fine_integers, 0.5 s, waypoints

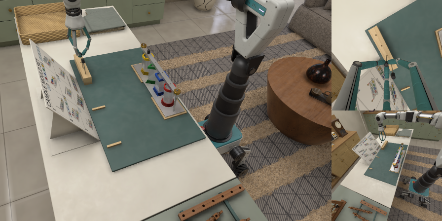R 726 -360 924, 0 0 -100, -54 84 0, 9, tips 0 -11 199, 8 4 199, -10 6 199. Base. Camera 881 711 1664, -37 -58 -73, -89 44 10
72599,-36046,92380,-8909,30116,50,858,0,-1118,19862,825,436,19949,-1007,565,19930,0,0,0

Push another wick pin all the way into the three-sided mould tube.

70743,-35032,100607,-8910,30115,47,0,0,-130,19476,-847,-503,19202,630,-295,19252,3,-18,1
